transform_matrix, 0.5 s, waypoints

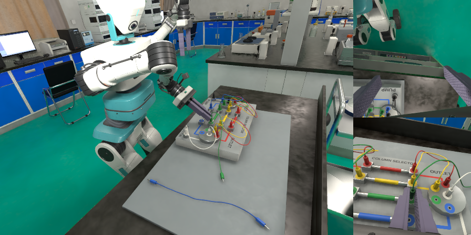R 458 -46 97, 81 -14 -58, -18 -98 0, 11. L 260 320 306, 0 0 -100, 0 100 0, 128. Base. Camera 583 -778 558, -31 79 -52, 95 31 -8
right matrix: 0.566 -0.177 0.805 0.458 -0.105 -0.984 -0.142 -0.046 0.818 -0.004 -0.576 0.097; gripper: 0.011
left matrix: -1.000 -0.002 0.002 0.260 -0.002 1.000 -0.001 0.320 -0.002 -0.001 -1.000 0.306; gripper: 0.128
base: 0.000 0.000 0.000

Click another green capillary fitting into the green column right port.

right matrix: 0.600 -0.171 0.781 0.456 -0.094 -0.985 -0.143 -0.048 0.794 0.013 -0.607 0.076; gripper: 0.000
left matrix: -1.000 -0.002 0.001 0.260 -0.002 1.000 -0.001 0.320 -0.001 -0.001 -1.000 0.305
